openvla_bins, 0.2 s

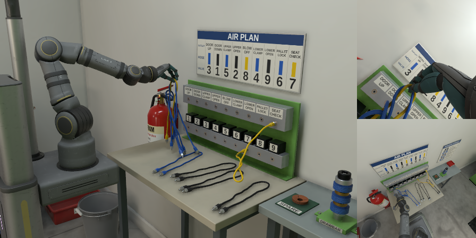R -20 -173 1486, 61 47 63, 50 -85 16, 0, tips 13 32 106, 19 44 106, 3 44 106. Base. Camera 1426, 0 -96 -28

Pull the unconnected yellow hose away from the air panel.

128 128 128 128 128 128 0 128 128 128 128 128 128 128 128 128 128 128 128
